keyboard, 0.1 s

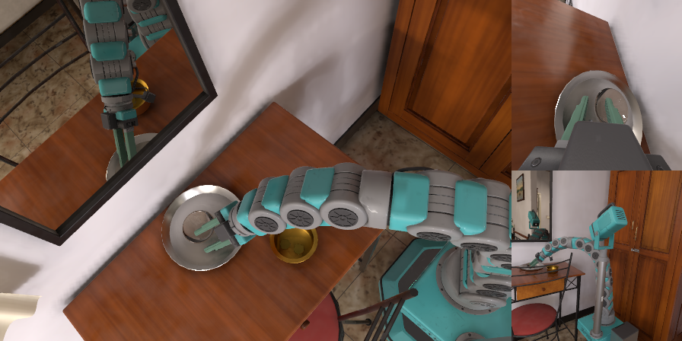R -253 894 231, -72 69 -7, -46 -39 80, 32. Camera 1687, -14 91 39, 99 16 0

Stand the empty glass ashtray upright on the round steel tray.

> d5 r5
